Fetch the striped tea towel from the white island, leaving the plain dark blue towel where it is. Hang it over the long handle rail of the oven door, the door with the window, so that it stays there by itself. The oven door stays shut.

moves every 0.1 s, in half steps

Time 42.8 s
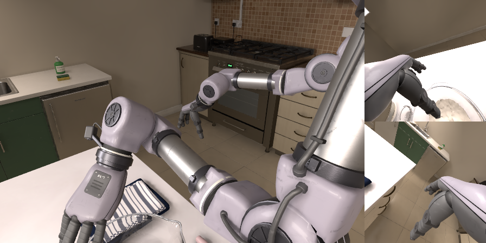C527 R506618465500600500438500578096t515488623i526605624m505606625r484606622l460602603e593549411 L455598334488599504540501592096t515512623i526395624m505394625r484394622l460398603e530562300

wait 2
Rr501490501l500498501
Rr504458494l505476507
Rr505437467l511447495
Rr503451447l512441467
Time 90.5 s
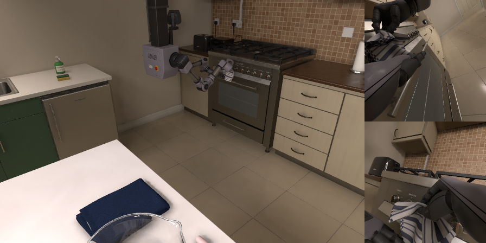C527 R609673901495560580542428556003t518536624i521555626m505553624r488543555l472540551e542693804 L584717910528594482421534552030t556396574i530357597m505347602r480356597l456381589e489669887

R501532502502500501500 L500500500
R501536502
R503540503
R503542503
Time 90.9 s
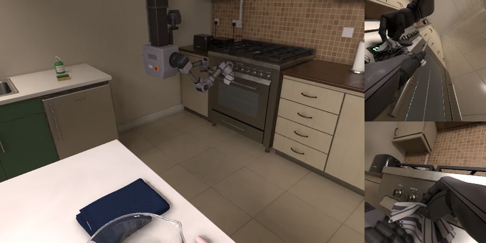C527 R609681902495559581542428555003t518536624i521555626m505553624r488543555l472540551e540694803 L584717910528594482421534552030t556396574i530357597m505347602r480356597l456381589e489669887

R501532502
R502522501
R502512501
L500500500
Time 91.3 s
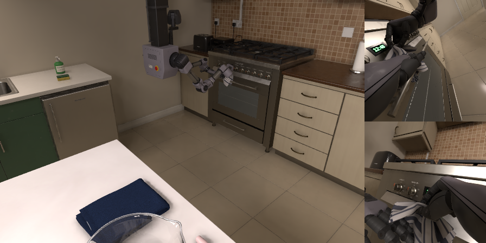C527 R610686902495559581542428555003t518536624i521555626m505553624r488543555l472540551e540695802 L584717910528594482421534552030t556396574i530357597m505347602r480356597l456381589e489669887

hold
hold
hold
hold
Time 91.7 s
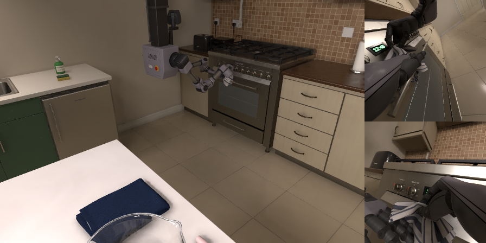C527 R610686902495559581542428555003t518536624i521555626m505553624r488543555l472540551e540695802 L584717910528594482421534552030t556396574i530357597m505347602r480356597l456381589e489669887

hold
hold
hold
R499486502 L502500499500498500500
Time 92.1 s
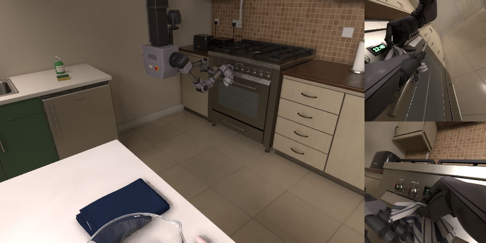C527 R610686902495559581542428555003t518536624i521555626m505553624r488543555l472540551e540695802 L584717910528594482421534552030t556396574i530357597m505347602r480356597l456381589e489669887

R498472501 L505500497
R497456503 L506500493500496500500
R496444505 L509498492500496500500
R496438505 L509498492500496500500
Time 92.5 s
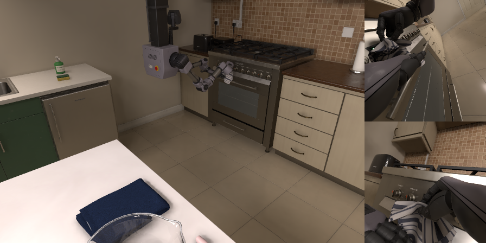C527 R609678903495559581542428555003t518536624i521555626m505553624r488543555l472540551e541693805 L585717908529594482420534550030t556396574i530357597m505347602r480356597l456381589e489670885

R497440503 L508498494500496500500
R497452503 L505500495500496500500
R498464501498498499500 L504500495500496500500
R499480502
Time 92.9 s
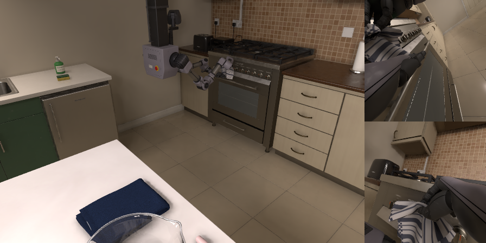C527 R608667903495559580542428556003t518536624i521555626m505553624r488543555l472540551e542690808 L586717907529594483419534547030t556396574i530357597m505347602r480356597l456381589e489671883

R500494500500500500500
hold
L500500500
hold
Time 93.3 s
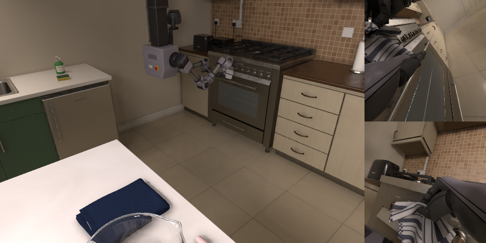C527 R608666903495559580542428556003t518536624i521555626m505553624r488543555l472540551e542690808 L586717907529594483418534547030t556396574i530357597m505347602r480356597l456381589e489671883

hold
hold
hold
hold
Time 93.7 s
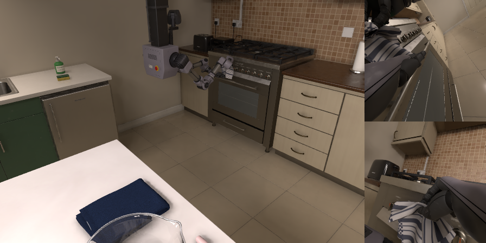C527 R608666903495559580542428556003t518536624i521555626m505553624r488543555l472540551e542690808 L586717907529594483419534547030t556396574i530357597m505347602r480356597l456381589e489671883

L493500496
R499502502 L486500492
R497502503 L475502485501502502500
R497502503 L471500479
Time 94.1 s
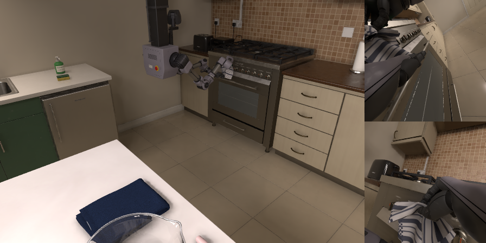C527 R608666904495559580542428556003t518536624i521555626m505553624r488543555l472540551e542690808 L583717905529594483419533548030t556396574i530357597m505347602r480356597l456381589e487676880

R496502505 L480502476
R496502505 L495502474
R496502505 L515502483
R498502506 L529500500500502500500
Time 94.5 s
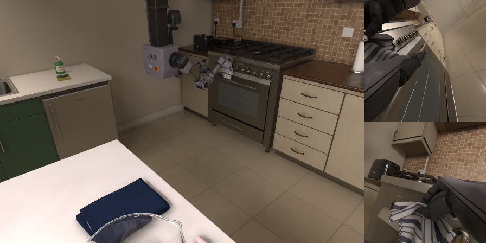C527 R608667904495559580542428556003t518536624i521555626m505553624r488543555l472540551e541690809 L581717901528594484419533548030t556396574i530357597m505347602r480356597l456381589e486680875

R498502506 L533500516
R498502506 L531500523
R497502503 L526500520
R498502501 L518500511
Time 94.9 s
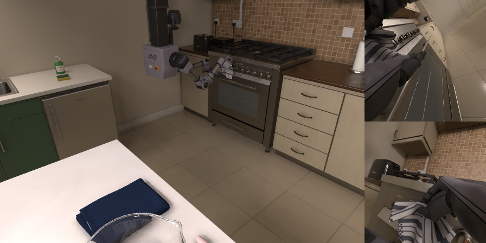C527 R607667906495559580542428556003t518536624i521555626m505553624r488543555l472540551e541690810 L588718904528595483419533549030t556396574i530357597m505347602r480356597l456381589e491669882

L509500505
L503500503
hold
hold
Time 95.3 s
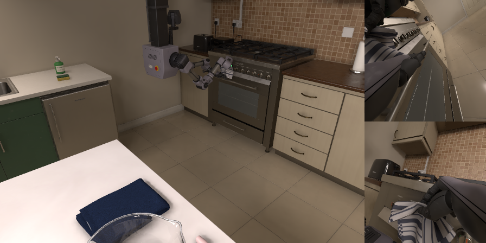C527 R607668906495559580542428556003t518536624i521555626m505553624r488543555l472540551e541690810 L590718905528595483419533549030t556396574i530357597m505347602r480356597l456381589e492665884

hold
hold
hold
hold
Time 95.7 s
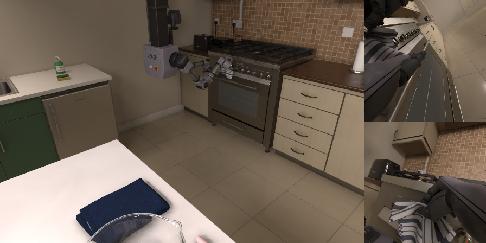C527 R607668906495559580542428556003t518536624i521555626m505553624r488543555l472540551e541690810 L590718905528594483419533549030t556396574i530357597m505347602r480356597l456381589e492665884

hold
R503502505
R504508509
R503514511
R504520509
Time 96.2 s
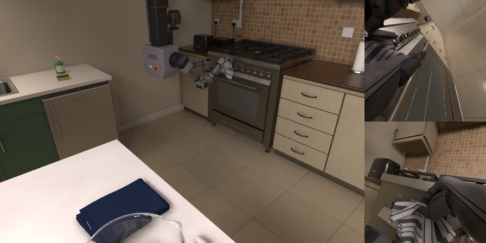C527 R608669907495559580542428556003t518536624i521555626m505553624r488543555l472540551e541690811 L590718905528594483419533549030t556396574i530357597m505347602r480356597l456381589e492665884

R503526503
R501528498
R501528498
R501528498
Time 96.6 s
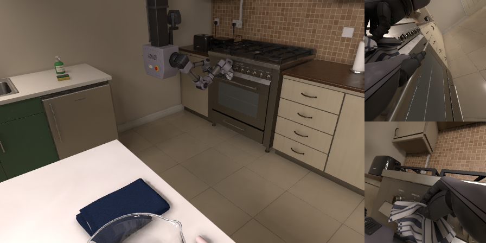C527 R608675908495559580542428556003t518536624i521555626m505553624r488543555l472540551e540691809 L590718905528594483419533549030t556396574i530357597m505347602r480356597l456381589e492665884

R501522498
R500516500
hold
hold
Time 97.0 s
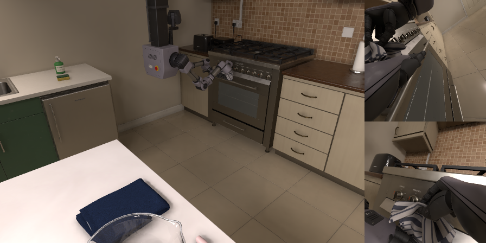C527 R608679907495559580542428556003t518536624i521555626m505553624r488543555l472540551e540692809 L590718905528594483419533549030t556396574i530357597m505347602r480356597l456381589e492665884

hold
hold
hold
R500490500 L493500494
R499480502 L484500489
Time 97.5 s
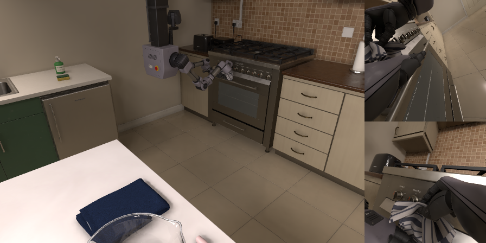C527 R608678907495559580542428556003t518536624i521555626m505553624r488543555l472540551e540692809 L589717905528594483419533549030t556396574i530357597m505347602r480356597l456381589e491667883

R498468501 L474502482498500499500
R495462503 L469500479
R497466503 L467496478
R498476501 L472490480
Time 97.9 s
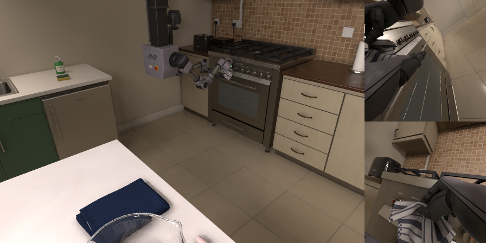C527 R607671908495559580542428556003t518536624i521555626m505553624r488543555l472540551e540690811 L583717901529594483419534548030t556396574i530357597m505347602r480356597l456381589e486679876

R499488502 L485480487
R499494502501502498500 L499470496
L516476509
R500500500500500500500 L530488519
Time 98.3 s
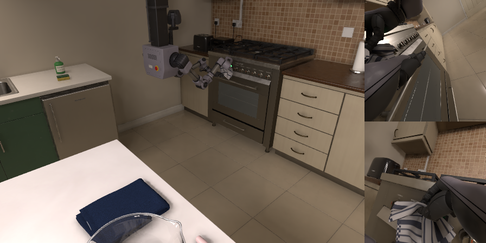C527 R607669908496559580542428555003t518536624i521555626m505553624r488543555l472540551e540690812 L582712899529594483419533548030t556396574i530357597m505347602r480356597l456381589e487679874

L535498522
L535500522
L526500518
L517498513
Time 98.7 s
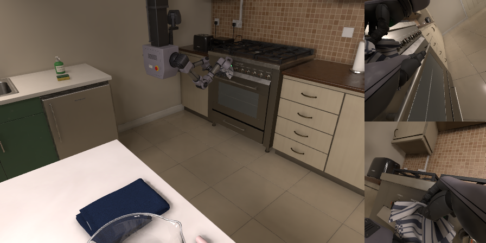C527 R607669908496559580542428555003t518536624i521555626m505553624r488543555l472540551e540690811 L589712904528594482419533548030t556396574i530357597m505347602r480356597l456381589e491668882

L509500507
L504500501
hold
hold
hold
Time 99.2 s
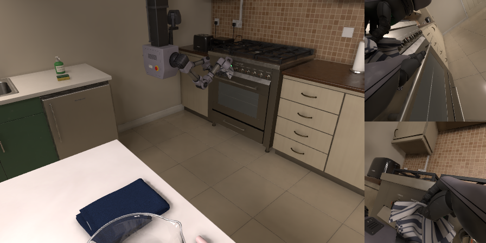C527 R607669908496559580542428555003t518536624i521555626m505553624r488543555l472540551e540690811 L590712905528594483419533548030t556396574i530357597m505347602r480356597l456381589e492666883

R499506502 L500506500501498498500
R499514502500498500500 L501514498501496498500
R500520500 L501520498
R501524498 L500524500
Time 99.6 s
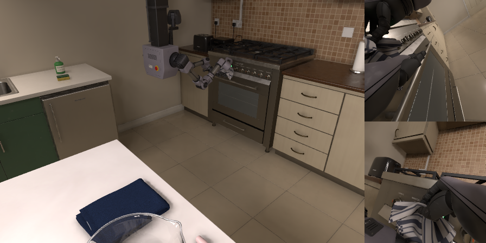C527 R607672908495559580542428556003t518536624i521555626m505553624r488543555l472540551e540690811 L590715904529594483418534547030t556396574i530357597m505347602r480356597l456381589e492667882

R500526500 L499524504
R499524502 L496522501
R500526500 L496514499
R501526496 L498508499
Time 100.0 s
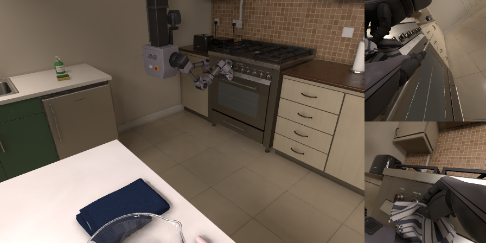C527 R607677908495559580542428556003t518536624i521555626m505553624r488543555l472540551e539692810 L590719905530594483419534547030t556396574i530357597m505347602r480356597l456381589e492667883

R503526497
R503522497 L500500500
R501514496
hold
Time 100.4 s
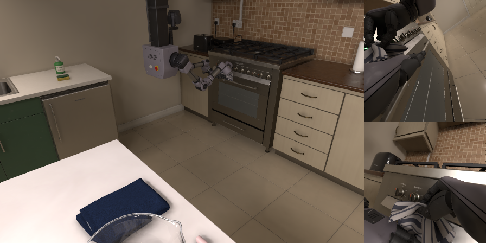C527 R608682908495559580542428556003t518536624i521555626m505553624r488543555l472540551e539693808 L590719905530594483418534547030t556396574i530357597m505347602r480356597l456381589e491667883

R500500500
hold
hold
hold
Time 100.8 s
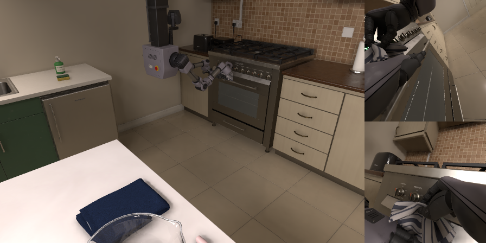C527 R608682908495559580542428556003t518536624i521555626m505553624r488543555l472540551e539693808 L590719905530594483418534547030t556396574i530357597m505347602r480356597l456381589e491667883

R500506500 L498500501
R500512500498502499500 L495500503499502502500
R502520501 L487502509
R502522501 L479500515
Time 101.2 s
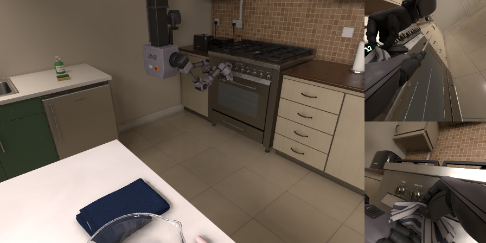C527 R608684908496560580542428556003t518536624i521555626m505553624r488543555l472540551e538693808 L589719905529594483419533548030t556396574i530357597m505347602r480356597l456381589e491667884

R502522499 L467500522500502500500
R504522495 L457496527500504500500
R504522495 L446494535500504500500
R504522493 L439492539500506500500
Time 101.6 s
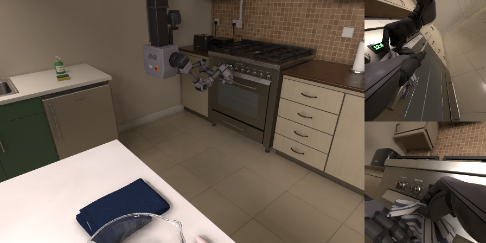C527 R609689907496560580542428556003t518536624i521555626m505553624r488543555l472540551e539694806 L579719911529594483420533549030t556396574i530357597m505347602r480356597l456381589e485676885

R502520492 L439492539
R500518492 L445492539
R502514492 L457490534499502502500
R502510494 L472490525
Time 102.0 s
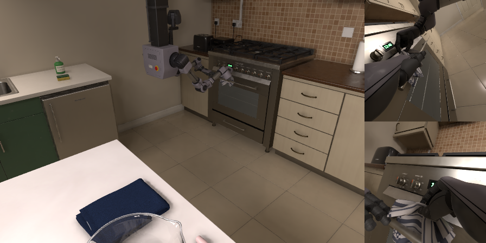C527 R609693905496560580542429556003t518536624i521555626m505553624r488543555l472540551e539695804 L569717919528594482421533551030t556396574i530357597m505347602r480356597l456381589e478681889

L487494515
hold
hold
hold
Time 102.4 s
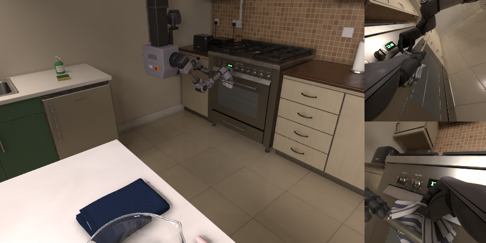C527 R609694905496560580542428556003t518536624i521555626m505553624r488543555l472540551e539695804 L566716921528594482421533552030t556396574i530357597m505347602r480356597l456381589e477681890

hold
hold
hold
hold
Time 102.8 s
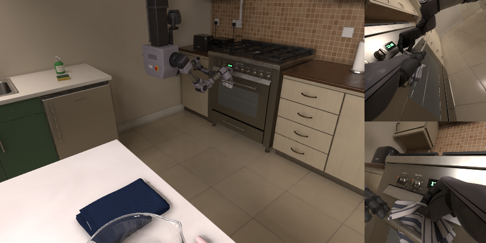C527 R609694905496560580542428556003t518536624i521555626m505553624r488543555l472540551e539695804 L566716921527594482421533552030t556396574i530357597m505347602r480356597l456381589e477681890

hold
hold
hold
hold
R499506498 L498494506
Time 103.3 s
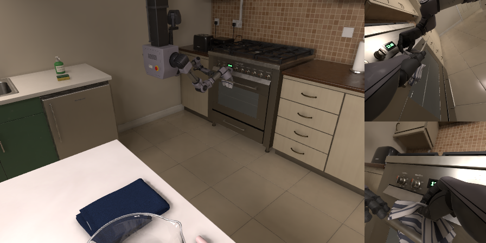C527 R609694905496560580542428556003t518536624i521555626m505553624r488543555l472540551e539695804 L566716921528594482421533552030t556396574i530357597m505347602r480356597l456381589e477681890

R499516496 L497488510
R496524493502498501500 L501482513
R493530488 L509480511498500499500
R489538480504500499500 L525484499
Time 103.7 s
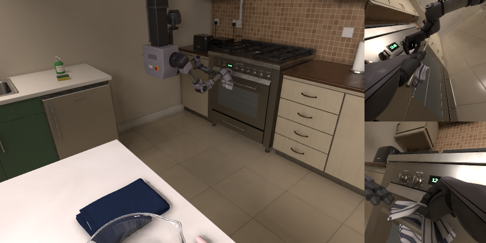C527 R608698903495559580542428556003t518536624i521555626m505553624r488543555l472540551e538697802 L567713924528594481421533551030t556396574i530357597m505347602r480356597l456381589e478679892

R484540477507500496500 L537494486
R480540474508500494500 L540504476
R479538471508500494500 L539512474
R480536476505498495500m500493497 L532516474
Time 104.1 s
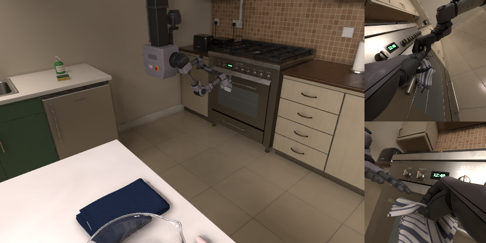C527 R604707898498555584539424551003t518536624i521555626m505553624r488543555l472540551e534701794 L575713919528594481421534551030t556396574i530357597m505347602r480356597l456381589e484673891

R486532484505498497500 L525518478
R490524491i499487495 L516514486
R493516494 L511508491
R497510497500500500500 L505506495
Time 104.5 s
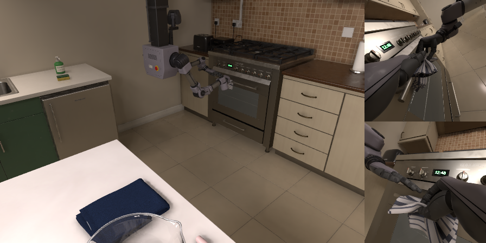C527 R602712895498553585538422550003t518536624i521555626m505553624r488543555l472540551e533703791 L579716916528594481421534551030t556396574i530357597m505347602r480356597l456381589e486671890

hold
L500500500
hold
hold
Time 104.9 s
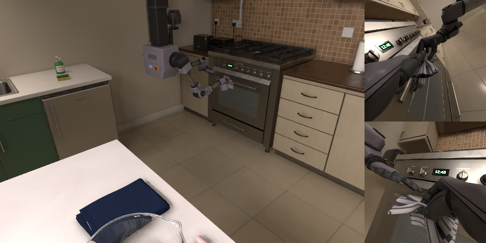C527 R602712895498553585538422550003t518536624i521555626m505553624r488543555l472540551e533703790 L579716915528594481421534551030t556396574i530357597m505347602r480356597l456381589e486670890

hold
hold
hold
hold
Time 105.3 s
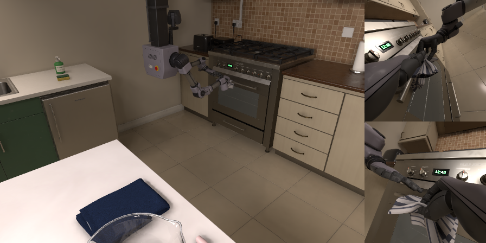C527 R602712895498553585538422550003t518536624i521555626m505553624r488543555l472540551e533703790 L579716915528594481421534551030t556396574i530357597m505347602r480356597l456381589e486671890

hold
hold
hold
hold
